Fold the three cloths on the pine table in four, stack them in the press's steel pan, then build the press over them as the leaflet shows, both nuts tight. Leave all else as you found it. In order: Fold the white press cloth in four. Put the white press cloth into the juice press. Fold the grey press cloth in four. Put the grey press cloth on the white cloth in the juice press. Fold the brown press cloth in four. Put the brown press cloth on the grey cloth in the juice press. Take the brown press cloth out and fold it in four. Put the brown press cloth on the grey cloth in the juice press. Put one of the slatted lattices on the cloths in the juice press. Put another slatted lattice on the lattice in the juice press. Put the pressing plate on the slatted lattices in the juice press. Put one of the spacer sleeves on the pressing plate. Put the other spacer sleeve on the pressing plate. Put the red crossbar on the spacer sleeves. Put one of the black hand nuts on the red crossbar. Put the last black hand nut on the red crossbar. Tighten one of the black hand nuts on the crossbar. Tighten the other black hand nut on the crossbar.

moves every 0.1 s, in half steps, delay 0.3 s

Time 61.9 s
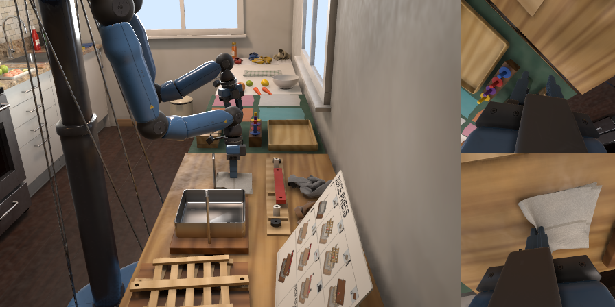C523 R497674599500599490498490401003e435605557 L500637666517598499414515452039e416606653

R500458489
R499458487501496501500
R500458486503494500500
R500460483503494500500
R502462482504494501500
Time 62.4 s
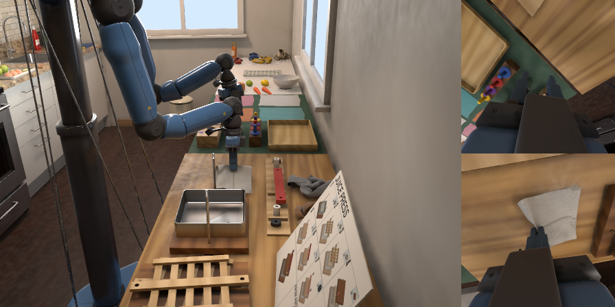C523 R497662596500600491499491400003e433605555 L500637666517598499414515452039e416606654

R502466482504494501500
R500470483503494500500
R500476486501494501500
R500484489
R500492494
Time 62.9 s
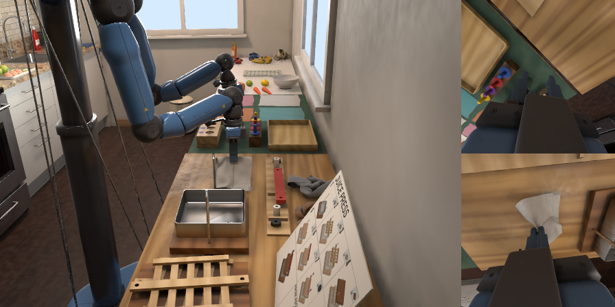C523 R498653592500600494504494400003e431606553 L500637666517598499414515452039e416606653

hold
hold
hold
R500498500
hold
